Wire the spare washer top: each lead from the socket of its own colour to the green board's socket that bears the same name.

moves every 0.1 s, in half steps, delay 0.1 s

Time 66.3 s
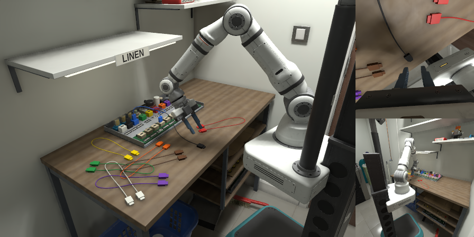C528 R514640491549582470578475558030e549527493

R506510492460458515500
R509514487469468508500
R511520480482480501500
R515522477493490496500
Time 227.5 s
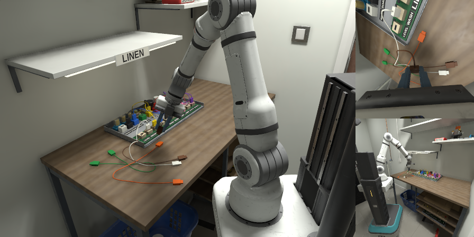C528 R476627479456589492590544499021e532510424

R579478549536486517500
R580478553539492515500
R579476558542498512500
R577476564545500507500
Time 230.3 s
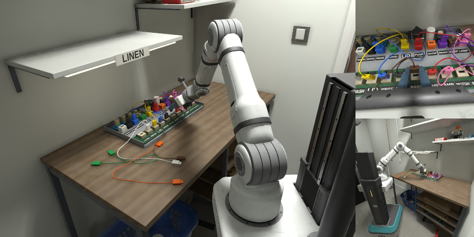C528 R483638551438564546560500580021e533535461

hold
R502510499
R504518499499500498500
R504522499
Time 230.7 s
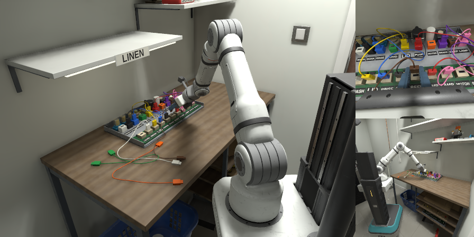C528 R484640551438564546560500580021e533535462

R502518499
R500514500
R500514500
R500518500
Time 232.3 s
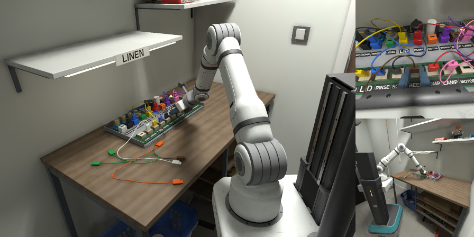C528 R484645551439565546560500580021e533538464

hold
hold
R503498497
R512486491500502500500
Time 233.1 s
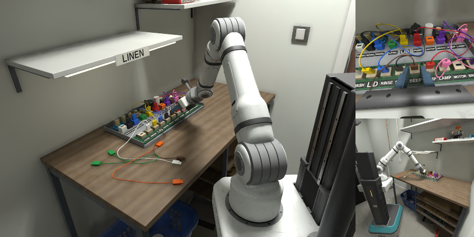C528 R490636547440564548562499578031e537528455

R577428478491534513500
R578452475478548518500
R572478468467556525500
R557498456462560529500
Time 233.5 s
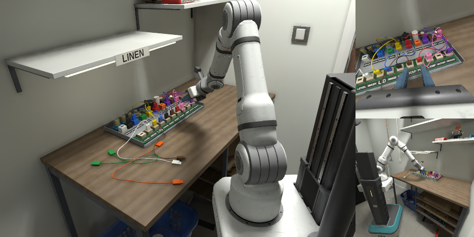C528 R504623542447562557578510562031e542520445

R540506448462558529500
R522510441462558529500
R506512438463558531500
R496514439463558533500
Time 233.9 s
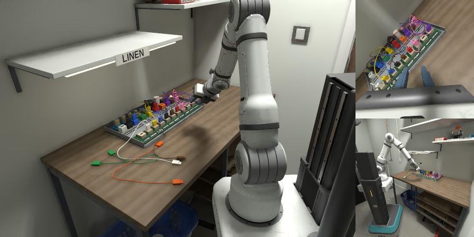C528 R513624530459569560589544510031e544513433

R490514440463558533500
R487512443465560532500
R483514444467560531500
R482514447469560531500
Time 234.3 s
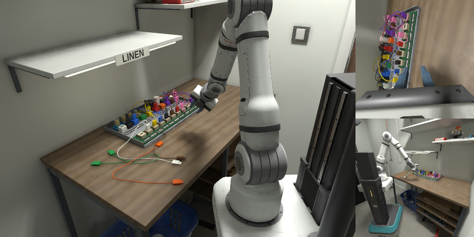C528 R512626518466575557573559466031e542510427

R480514449469562531500
R478512450468562529500
R478512448470562529500
R477512450473564530500
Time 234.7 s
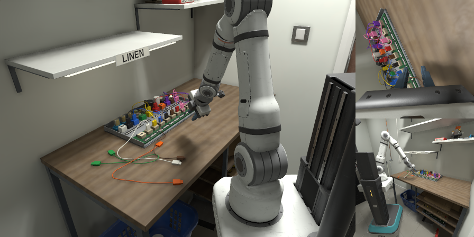C528 R507629506474581552527558423031e539508420

R475514451473566530500
R477514452474566528500
R479514452476566525500
R479514452477568523500
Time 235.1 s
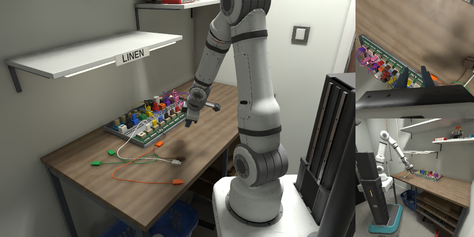C528 R502632495481586547474542413031e536507416

R479516452479570522500
R477514452481570522500
R477512452481570522500
R475512453480572520500
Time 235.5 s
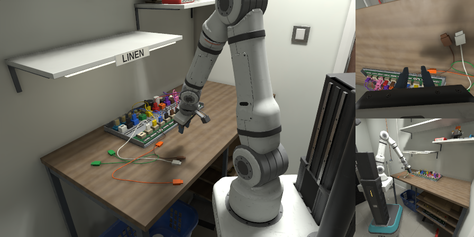C528 R498634486488590542433524430031e534507414

R475514451482572517500
R475514451484572517500
R477512450485574514500
R476512448487574514500
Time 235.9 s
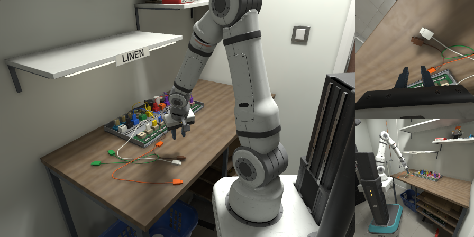C528 R492637474496594533402503480031e529507412

R474512447489574511500
R473512445490574509500
R473512445491574506500
R474514441493576504500
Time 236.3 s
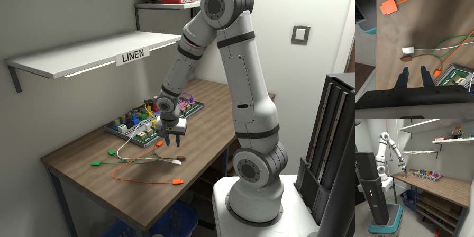C528 R487639464504597526404497528031e525508412

R473514437495576503500
R471514431498576501500
R472514425499576496500
R481512412500574494500
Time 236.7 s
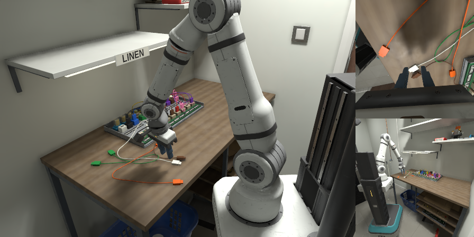C528 R480643448516597516440497580031e515511410

R498508405502570491500
R534502425503564489500
R563498456503554489500
R562504486499534490500
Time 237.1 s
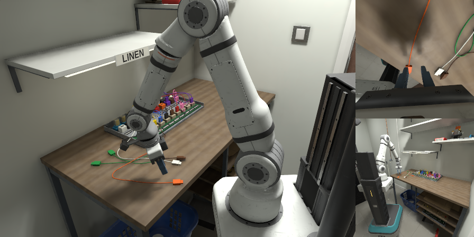C528 R481644432527596507481498598031e512511406

R544510501496516491500
R519510503497506495500
R507504502
R502500499500500500500
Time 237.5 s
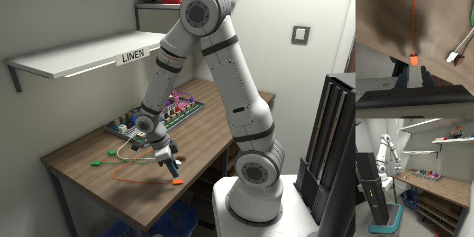C528 R490646431534594501498500600031e513511408

hold
R500504500
R500522500500498500500
R498540499
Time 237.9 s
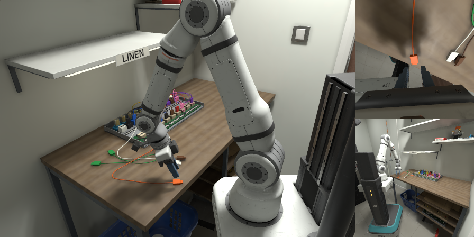C528 R491647431534594501498500600031e511512409

R496548499500498500500
R498544501
R500526500
hold
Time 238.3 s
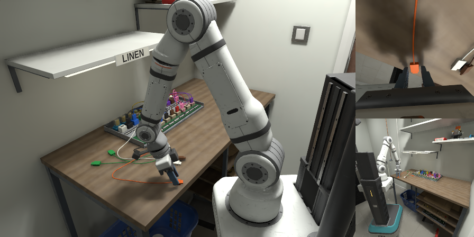C528 R490656431534594501496500600031e503516413

hold
R500498500500500500469
R500500500
hold
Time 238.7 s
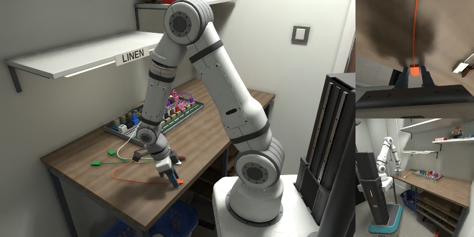C528 R490657430534594501496500600029e503516413

hold
hold
hold
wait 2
R501478504503502505500
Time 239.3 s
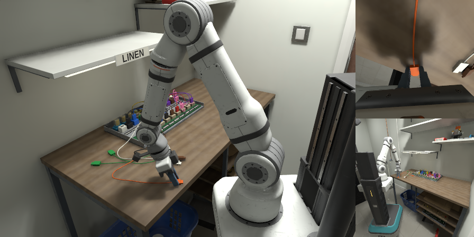C528 R490657430534594501496500600021e503516413

R502454508506504513500
R506432521509508520500
R507418535512514524500
R509406549516520529500
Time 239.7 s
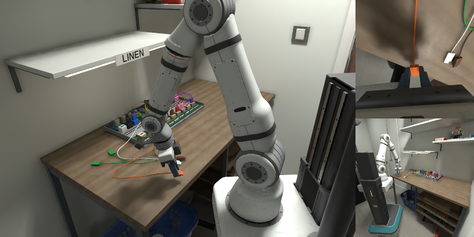C528 R491643435521598506503493600021e521508406

R511398559517524533500
R515394564515526533500
R513392567515526533500
R513392567516524531500
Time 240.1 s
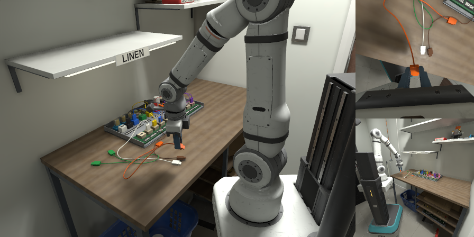C528 R493623447501599514522486597021e542503395

R516394568516522531500
R516394570516520529500
R518394570515518527500
R520394569513516526500
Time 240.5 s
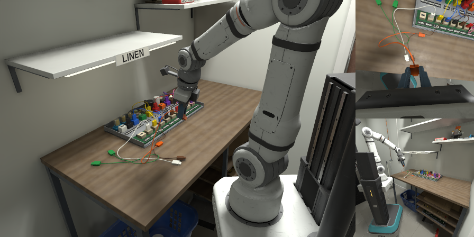C528 R497600461482595527541483590021e556503380

R521394571513514526500
R523396572515512525500
R528398573517512525500
R532398574516510523500
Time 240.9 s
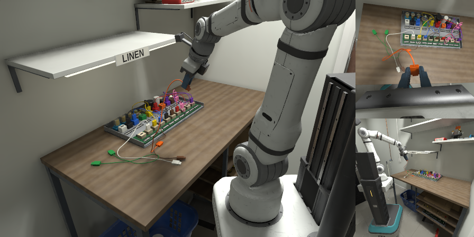C528 R503574479466585540554483582021e556505370

R534400574516506523500
R538402575518506520500
R547404575520506520500
R555410576522506519500
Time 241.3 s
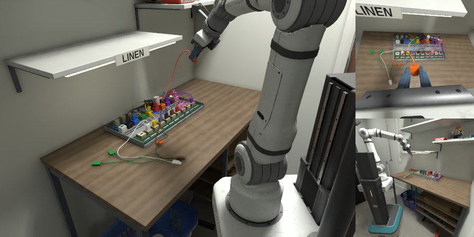C528 R512552494455573552560481578021e551504372

R564418578523506517500
R575428580523508515500
R584442577523510515500
R593464577520512513500
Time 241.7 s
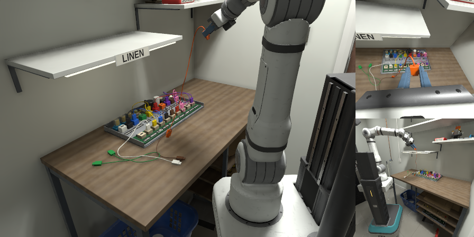C528 R528536511451557565567477571021e548503381

R597486578516512512500
R591518579509510512500
R579546579506508513500
R551572575502504514500
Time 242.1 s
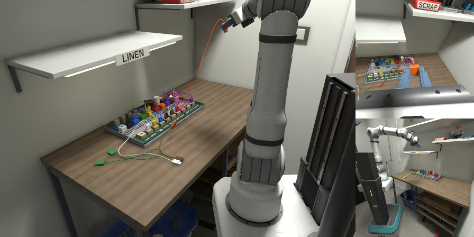C528 R546537526451548572573477565021e549503392

R524588574500500515500
R494598572498496515500
R472600567497492513500
R456598561499490513500
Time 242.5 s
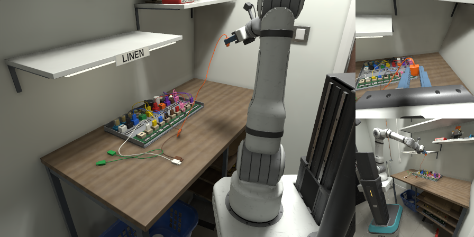C528 R548559544444543571573487567021e557507417

R447596559501490510500
R443594557501490510500
R438594554501492510500
R435594552500492508500
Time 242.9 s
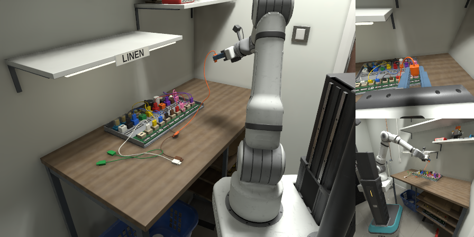C528 R538577555436538567570492571021e558513432

R435592550500492506500
R434592548502492506500
R434594546502492506500
R434596546502494506500
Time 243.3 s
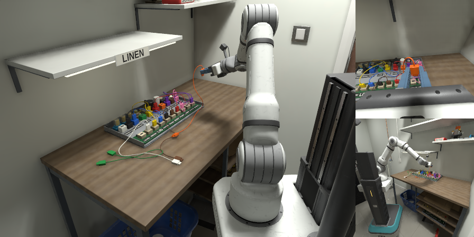C528 R522600567430534562565495576021e555527455

R435596544501494504500
R438600541501494504500
R446600537499494502500
R458596528496494501500
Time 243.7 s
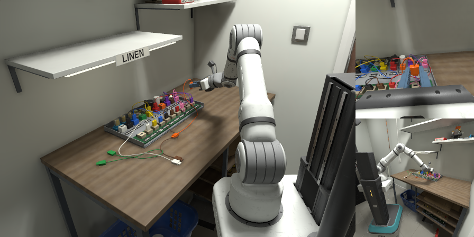C528 R510620576426532559562496579021e552540467

R472586518496496499500
R486568510496498499500
R495548503496500501500
R498524501
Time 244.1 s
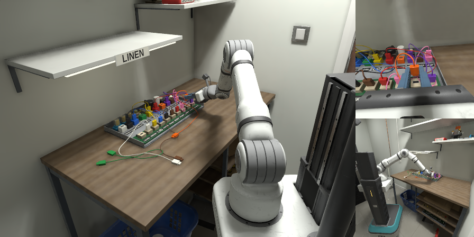C528 R504638579425534556560500580021e549555478

hold
hold
hold
hold
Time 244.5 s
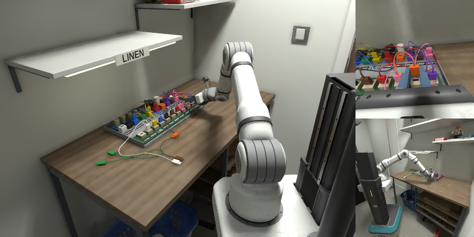C528 R504638580425534556560500580021e549556478

hold
hold
hold
R503504495
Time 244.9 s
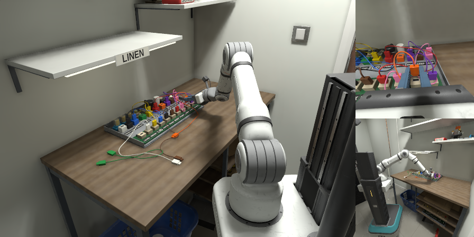C528 R504638580425534556560500580021e549556478

R506508492
R505512495
R502516499
R501516502
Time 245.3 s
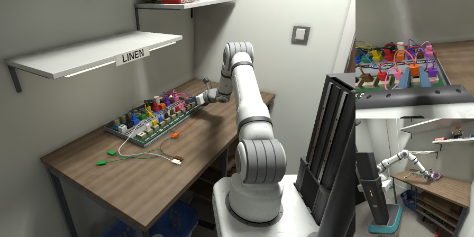C528 R505640578425534556560500580021e549556478

R500508506
R501502512
R500500515
R501500510
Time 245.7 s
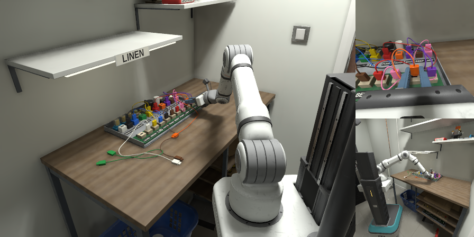C528 R505642581425534556560500580021e549559480

R501500502
R499500490
R500498484
R499498488
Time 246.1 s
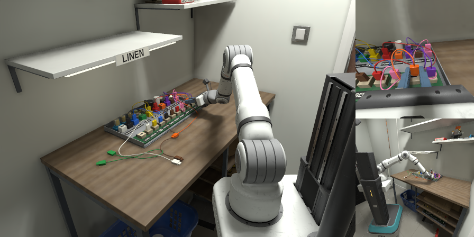C528 R505642579425534556560500580021e549558479

hold
hold
R500498500
hold
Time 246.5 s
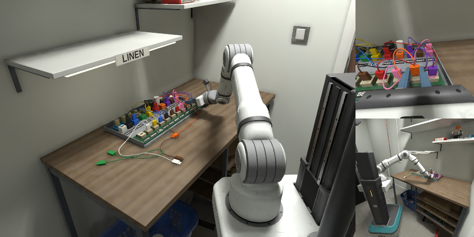C528 R505642579425534556560500580021e549558479

hold
R500502500
R500506500
R500508500
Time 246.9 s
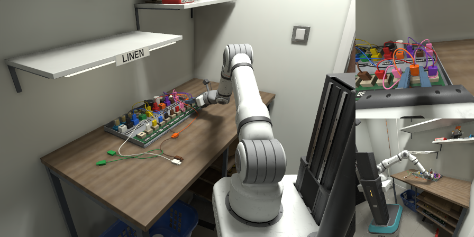C528 R505642579425534556560500580021e549558479

R500510500
R500516500
R499524498
R499530498
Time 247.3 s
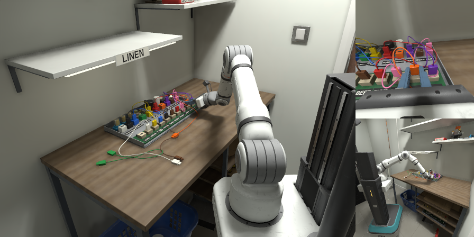C528 R505644579424533557560499580021e549560480

R500532500
R500528500
R500526500
R500514500
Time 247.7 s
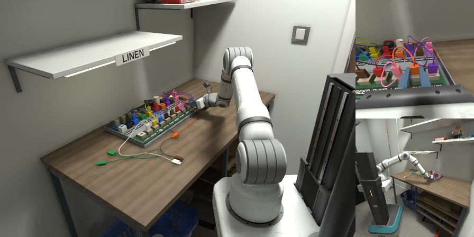C528 R505645579424531557560500580021e549561480

R500500500
R500498500
hold
hold
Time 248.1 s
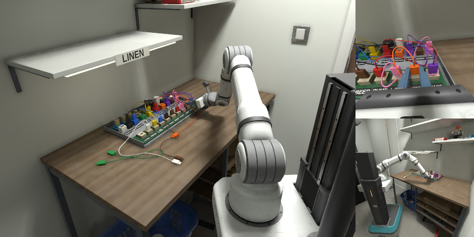C528 R505645579425534556560500580021e549560480

R500498500500500500510
hold
hold
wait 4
R499500498
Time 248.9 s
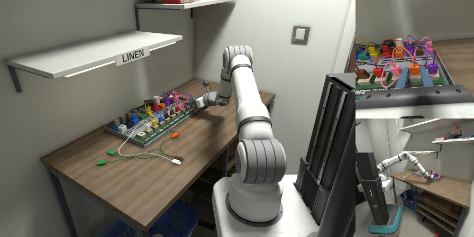C528 R505644579425534556560500580031e549559480

R508494492498500501500
R523482484496504501500
R538464473496506501500
R547444465498508501500
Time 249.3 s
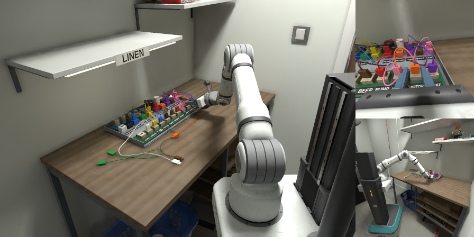C528 R508642577426535557561501579031e551554477

R532424465505502497500
R499406471518492489500
R471416475530476480500
R455446472540464471500
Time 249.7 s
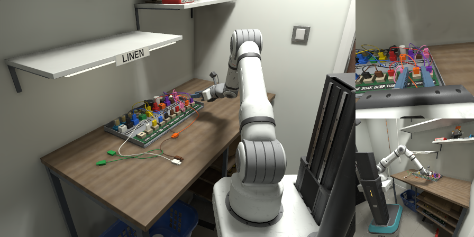C528 R512624570426534558559491580031e552540467

R458474468547456467500
R463486462550452468500
R472492458550452470500
R482496457551452472500
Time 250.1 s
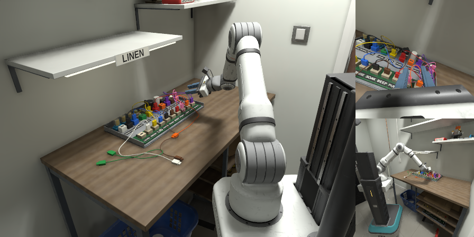C528 R503619562418535545525451584031e550538465

R489500457552450476500
R495500458552450478500
R499502457553450480500
R501500458555450481500
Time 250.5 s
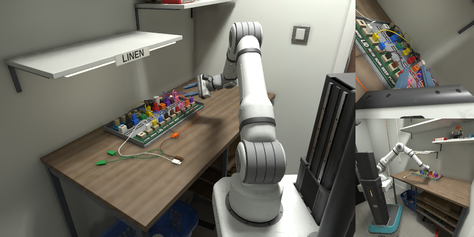C528 R501619553411537527486421560031e551538465

R504502460556448483500
R506504461554448486500
R506504461554450486500
R506502461555450488500
